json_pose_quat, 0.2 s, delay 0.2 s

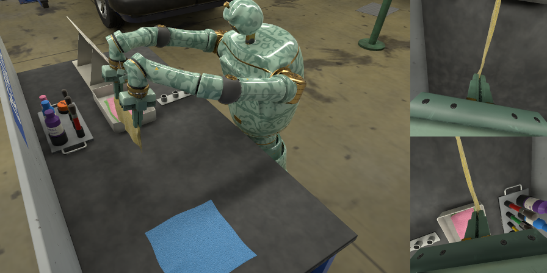R 681 -106 207, 18 1 -98, 98 0 18, 3. L 683 98 205, 16 1 -99, -99 2 -16, 3. Base. Camera 925 963 885, -39 -65 -65, -86 51 0
{"right": {"position": [0.681, -0.106, 0.207], "rotation": [0.062, 0.705, 0.703, 0.066], "gripper": 0.003}, "left": {"position": [0.683, 0.098, 0.205], "rotation": [0.061, -0.698, 0.711, -0.055], "gripper": 0.003}, "base": [0.000, 0.000, 0.000]}

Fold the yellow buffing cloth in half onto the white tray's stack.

{"right": {"position": [0.681, -0.105, 0.206], "rotation": [0.063, 0.705, 0.703, 0.065], "gripper": 0.005}, "left": {"position": [0.683, 0.099, 0.205], "rotation": [0.061, -0.699, 0.711, -0.054], "gripper": 0.006}, "base": [-0.002, -0.118, 0.008]}
